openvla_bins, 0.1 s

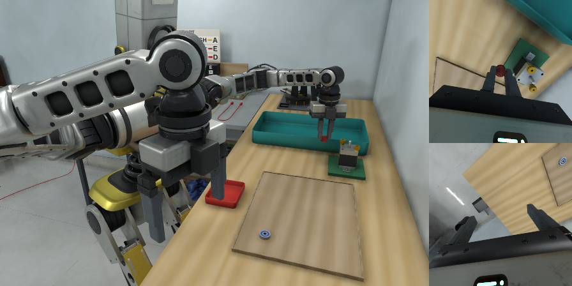R -35 95 443, 3 91 42, 66 -33 68, 110. L 387 -26 1097, 3 91 41, 100 0 -7, 20. Base. Camera 1369, -3 -91 -42

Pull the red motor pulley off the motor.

128 128 128 128 128 128 255 114 137 136 128 139 133 0 128 128 128
